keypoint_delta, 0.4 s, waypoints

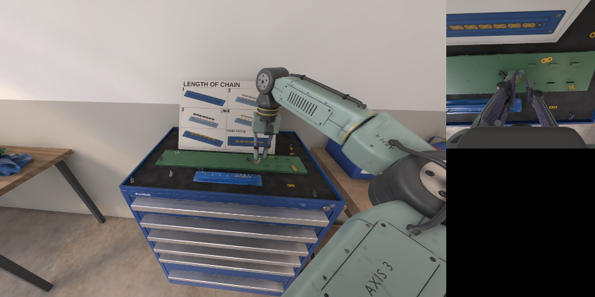R 139 309 457, 0 100 0, 99 0 -13, 18. Base. Head 1 32. Camera 361, 0 54 84, 100 0 0

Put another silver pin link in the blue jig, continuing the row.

R500508506506500512497500486
